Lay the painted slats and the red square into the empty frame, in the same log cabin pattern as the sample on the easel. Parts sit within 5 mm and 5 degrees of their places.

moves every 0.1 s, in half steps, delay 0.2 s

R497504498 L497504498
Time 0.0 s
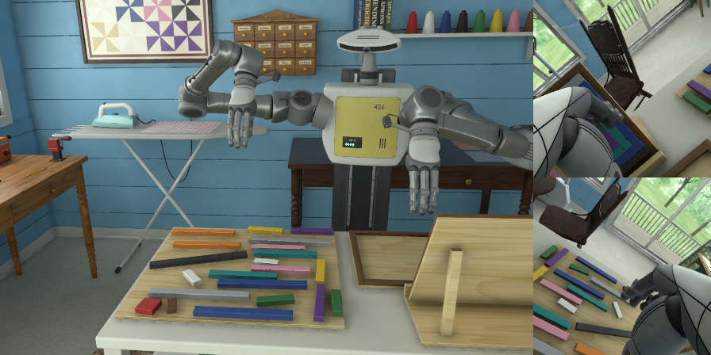C518 R485572557500600500480500402104t509490633i525612635m507613635r489613631e433560638 L585596494500600500520500598104t509510633i525388635m506387635r489387631e670578537

hold
Lr499511501
R496504499 Lr499545493
Li501500500r500562468
Lr501551444
Lr502522452
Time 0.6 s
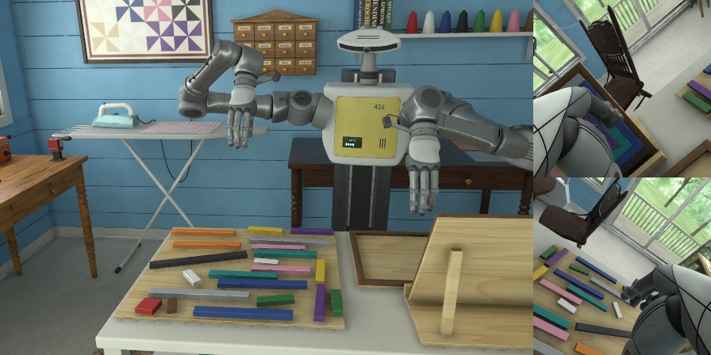C518 R485572557500600500480500402104t509490633i525612635m507613635r489613631e433560638 L585596494500600500520500598104t509510633i525388635m506387635r487435621e670578537

hold
Lr500500492
hold
R496502499 L497500498
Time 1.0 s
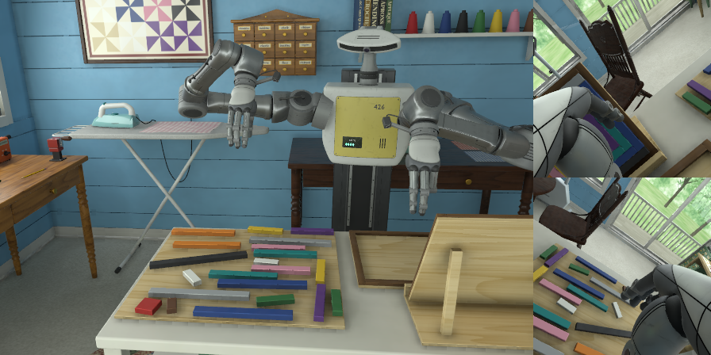C518 R485572557500600500480500402104t509490633i525612635m507613635r489613631e433560638 L585596494500600500520500598104t509510633i526388635m506387635r489457572e670578537

R496494499e502484487 L497492498e515488503
R497484498e502474487 L498482499e515476503
R498472499e502464487 L498472499e515466503
R497464500e503460485 L498464499e512462504
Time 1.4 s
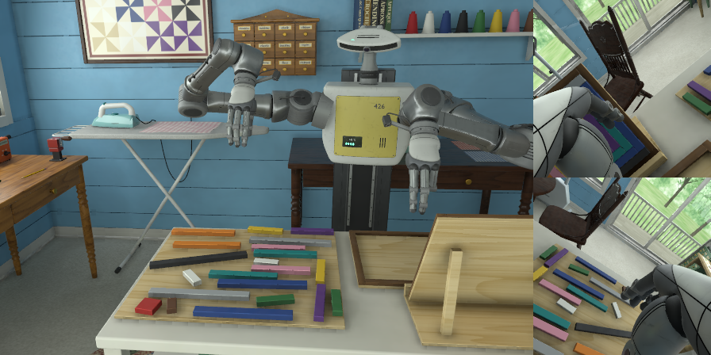C518 R485570557500600500480500402104t509490633i525612635m507613635r489613631e433558638 L585594494500600500520500598104t509510633i526388635m506387635r489457571e670576537

R496456499e503452485 L497454498e512454504
R496458499e502450487 L497454498e512452504
R496460499e502448487 L497458498e515452503
R497460498e502450487 L497460498e515452503
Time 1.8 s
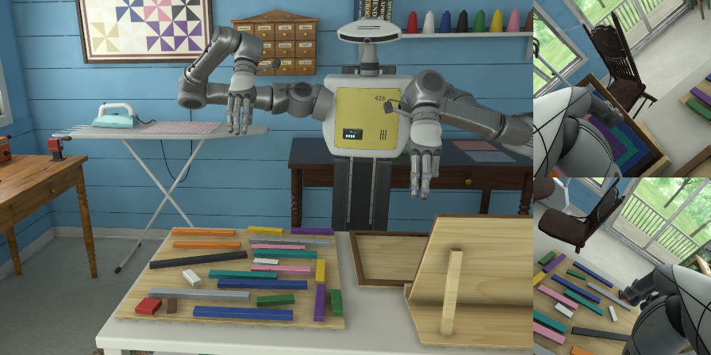C518 R485561557500600500480500402104t509490633i525612635m507613635r489613631e433549638 L586584494500600500520500598104t509510633i526388635m506387635r489457571e669568537

R497462498e502452487 L497462498e515456503
R497466498e502456487 L497466498e515460503
R496470499e501460488 L497470498e516464505
R496468499e501456488 L497466498e516460505
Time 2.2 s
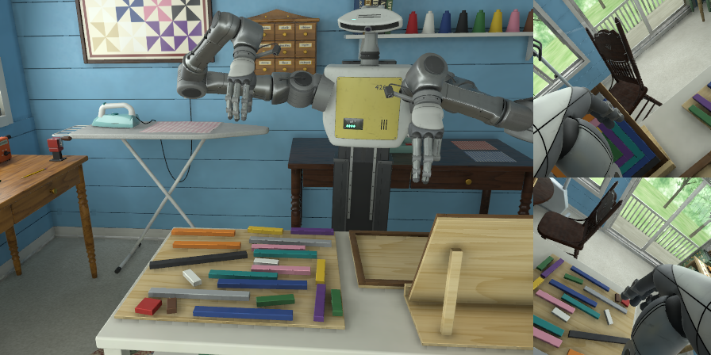C518 R485552557500600500480500402104t509490633i525612635m507613635r489613631e433540638 L585576494500600500520500598104t509510633i526388635m506387635r489457571e669559536

R496462499e502450487 L497460498e516454505
R497456498e502446487 L497454498e515450503
R497462498e502452487 L498460499e516456505
R497462498e502454487 L497462498e516458505
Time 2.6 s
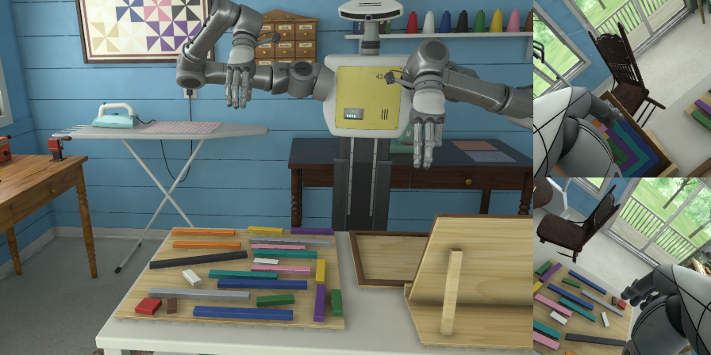C518 R485543557500600500480500402104t509490633i525612635m507613635r489613631e433531638 L585567494500600500520500598104t509510633i526388635m506387635r489457571e669550536

R496464499e502456487 L497464498e516460505
R494466498e501456488 L497464498e516458505
R496462499e502452487 L497462498e516456505
R497462498e502450487 L497460498e516456505
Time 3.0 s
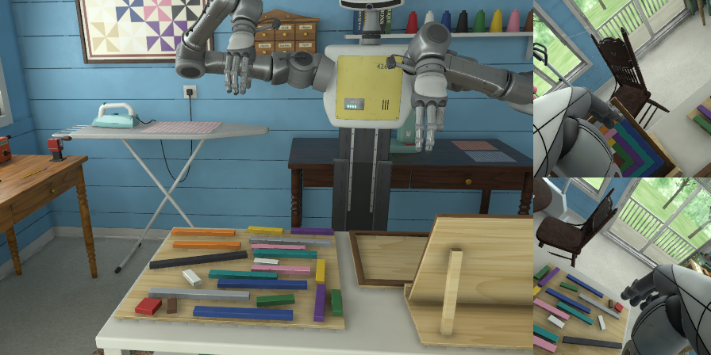C518 R485534557500600500480500402104t509490633i525612635m507613635r489613631e433523638 L586558494500600500520500598104t509510633i526388635m506387635r489457571e669541537

R497464498e502452487 L497462498e516456505
R497464498e502452487 L497462498e516456505
R496462499e502452487 L497462498e516456505
R494460498e502450487 L497460498e516454505
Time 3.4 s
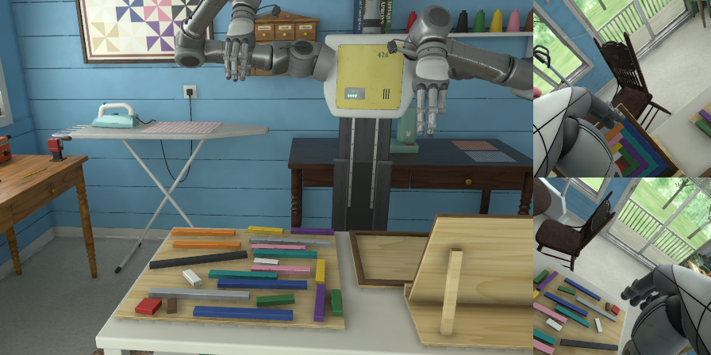C518 R485526557500600500480500402104t509490633i525612635m507613635r489613631e433514638 L586549494500600500520500598104t509510633i526388635m506387635r489457571e669532536

R494462498e501450488 L497462498e518454506
R496468499e501452491 L497466498e518456506
R496478499e503462490 L497476498e518468506
R497488498e502476487 L497488498e518480506
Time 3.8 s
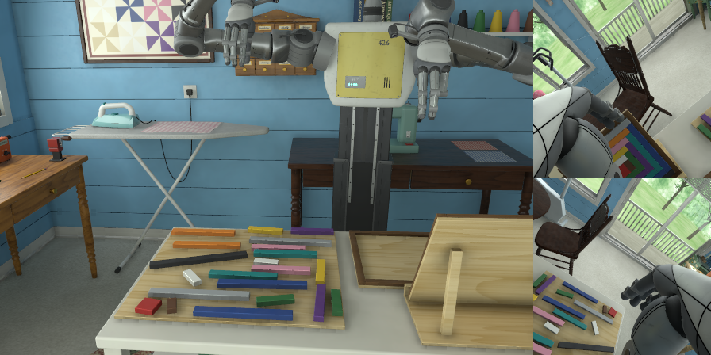C518 R485517557500600500480500402104t509490633i525612635m507613635r489613631e433505638 L586541494500600500520500598104t509510633i526388635m506387635r489457571e669523537

hold
hold
hold
L497500498
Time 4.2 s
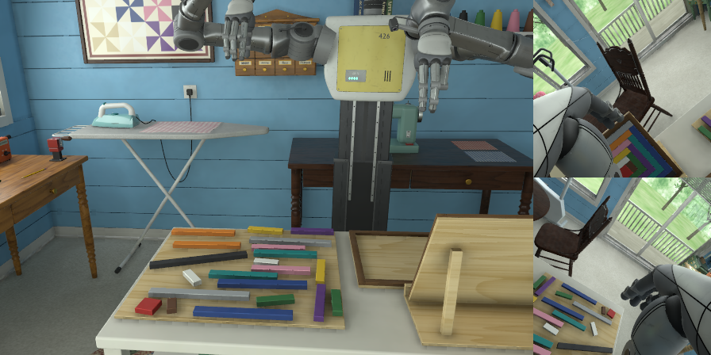C518 R485515557500600500480500402104t509490633i525612635m507613635r489613631e433503638 L586539494500600500520500598104t509510633i526388635m506387635r489457571e669521537

hold
B500499499
B502495493
B505487482
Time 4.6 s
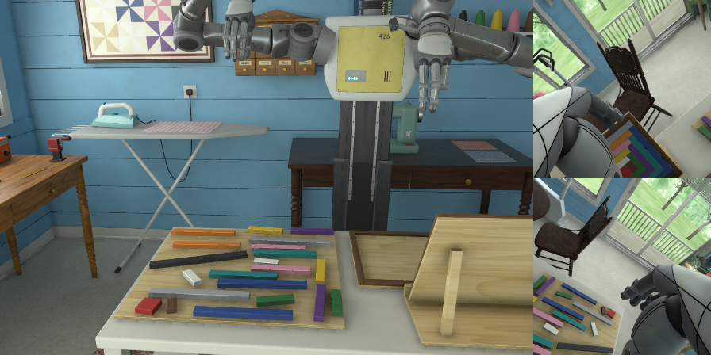C518 R485515558500600500480500402104t509490633i525612635m507613635r489613631e433503639 L585539494500600500520500598104t509510633i526388635m506387635r489457571e669521537

B509479470
B512470459
B515463448
B516457439
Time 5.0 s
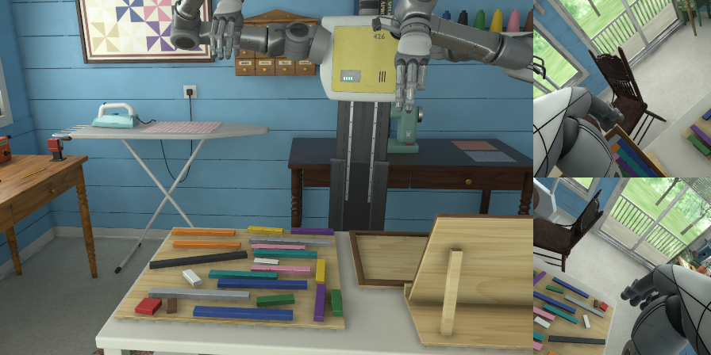C518 R469515565499600500472500404104t509490633i525612635m507613635r489613631e423503650 L564539494499600500528500596104t509510633i526388635m506387635r489457571e650521529

B518452432
B520446427
B522443422
B520442419
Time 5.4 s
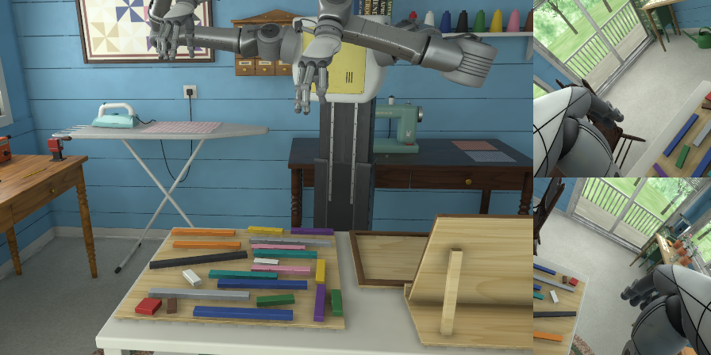C518 R428516586500600500454500411104t509490633i525612635m507613635r489613631e403502679 L508540498500600500546500589104t509510633i526388635m506387635r489457571e604521518

B519442418
B519442420
B519444422
B519447426
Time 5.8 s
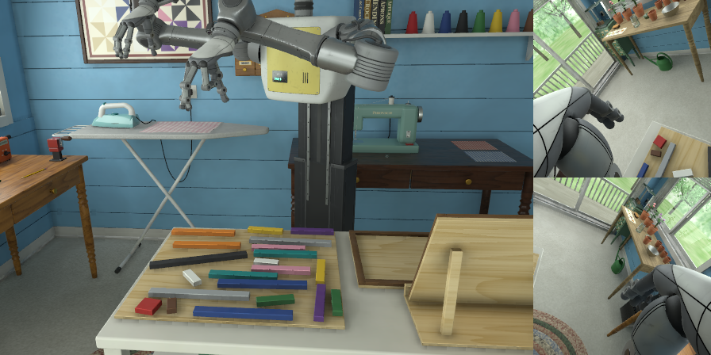C518 R392515624500600500435500424104t509490633i525612635m507613635r489613631e386501720 L449539520500600500565500576104t509510633i526388635m506387635r489457571e546521515

B517453433
B516458442
B513465451
B511472460
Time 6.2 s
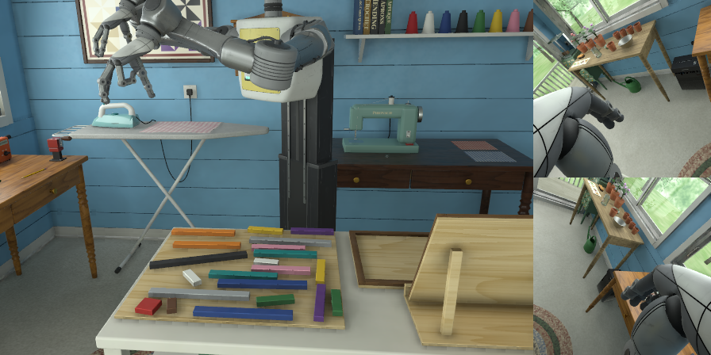C518 R365516662500600500421500439104t509490633i525612635m507613635r489613631e380502756 L400539548501600500579500562104t509510633i526388635m506387635r489457571e497521524

B508480471
B505488483
hold
hold
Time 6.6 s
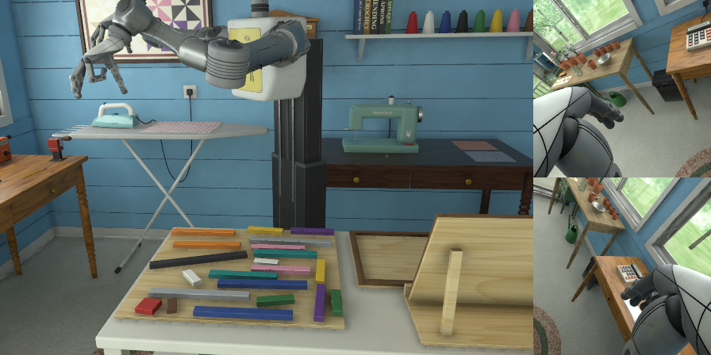C518 R357516681500600500416500446104t509490633i525612635m507613635r489613631e379502773 L382539564500600499584500554104t509510633i526388635m506387635r489457571e475521532

hold
hold
hold
hold
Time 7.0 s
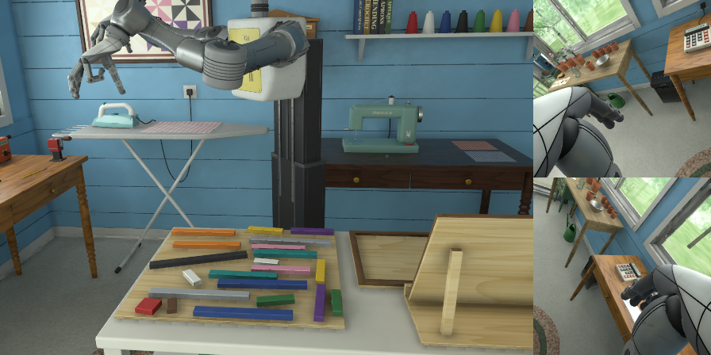C518 R358515679500600500416500446104t509490633i525612635m507613635r489613631e379502773 L383539563500600500584500554104t509510633i526388635m506387635r489457571e475521532

hold
hold
hold
hold
